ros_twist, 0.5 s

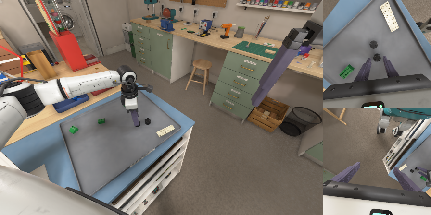R 410 -163 1188, 0 0 -100, 0 100 0, 128. L 505 298 853, 0 0 -100, -87 -50 0, 45. Base. Head 20 45. Camera 146 28 1369, 66 24 -71, 34 -94 0

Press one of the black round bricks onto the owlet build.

right_twist: {linear: {x: 0.000, y: 0.000, z: 0.000}, angular: {x: 0.00, y: 0.00, z: 0.00}}
right_gripper: {position: 0.128}
left_twist: {linear: {x: 0.001, y: 0.001, z: -0.040}, angular: {x: 0.00, y: 0.00, z: -0.01}}
left_gripper: {position: 0.045}
cmd_vel: {linear: {x: 0.000, y: 0.000}, angular: {z: 0.000}}
head: {pan: 0.00, tilt: 0.00}
